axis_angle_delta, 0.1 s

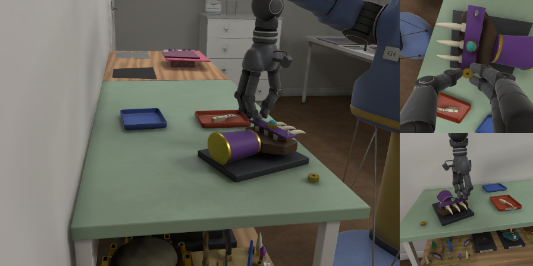R 716 -24 924, 0 0 -100, 100 7 0, 13, tips 0 -19 176, 15 17 178, -15 17 178. Camera 1366 749 1225, -49 -80 -34, -86 51 3

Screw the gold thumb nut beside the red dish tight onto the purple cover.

position: 0.0 -0.1 -0.1; rotation: 0.02 0.02 1.00 3.5; gripper: 0.1; thumb: 0.0 0.7 -0.2; index: 0.0 -0.5 -0.2; middle: 0.0 -0.7 -0.2
